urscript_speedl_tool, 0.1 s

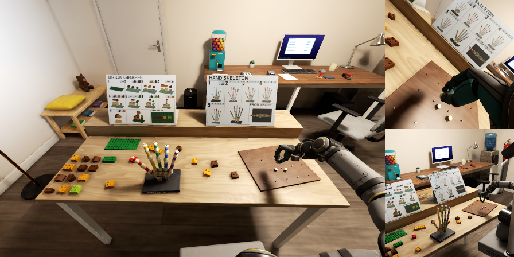R 396 539 451, -13 99 0, -11 -1 99, 5, tips 12 30 105, 20 46 105, 5 49 106. Base. Camera 1415, 0 62 79, 100 0 0

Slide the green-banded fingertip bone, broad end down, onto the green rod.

speedl(in_tool([0.236, 0.021, -0.067, 0.02, -0.01, -0.17]), a=5)
rq_move(255)
set_thumb([0.000, 0.000, 0.000])
set_index([0.000, 0.000, 0.000])
set_middle([0.000, 0.000, 0.000])
set_base([0.000, 0.000, 0.00])
